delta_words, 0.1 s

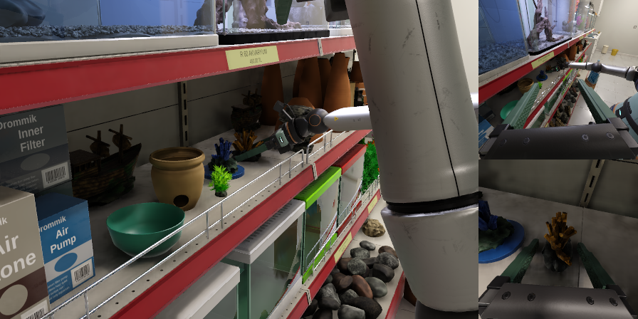R 14 351 1231, -85 46 27, 30 -1 95, 80. L 94 -16 541, 4 26 96, 99 -12 0, 80. Camera 369, 0 29 96, 100 0 0

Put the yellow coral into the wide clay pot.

R left 1 down 1 near 1 tipaway 0 L right 0
